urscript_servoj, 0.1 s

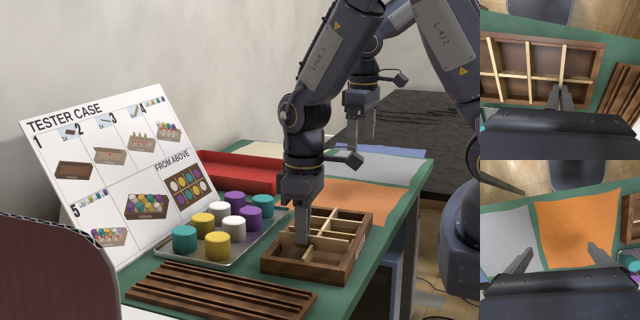R joints -10 24 1 111 -26 52 28, 412 -169 129, 0 0 -100, 0 100 0, 110. L joints -7 28 -11 121 -28 34 29, 381 225 49, 0 0 -100, -14 99 0, 5. Torso joints 495. Base. Camera -7 1102 472, 48 -83 -28, -87 -50 -2
servoj([-0.1755, 0.4121, 0.0151, 1.9419, -0.4495, 0.9077, 0.4904]) # right
rq_move(0) # right
servoj([-0.1247, 0.4892, -0.1960, 2.1092, -0.4808, 0.5868, 0.5028]) # left
rq_move(243) # left
set_torso([0.495])
set_base([0.000, 0.000, 0.0000])

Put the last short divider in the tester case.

servoj([-0.1230, 0.4956, -0.1985, 2.1117, -0.4837, 0.5773, 0.5042]) # left
rq_move(254) # left
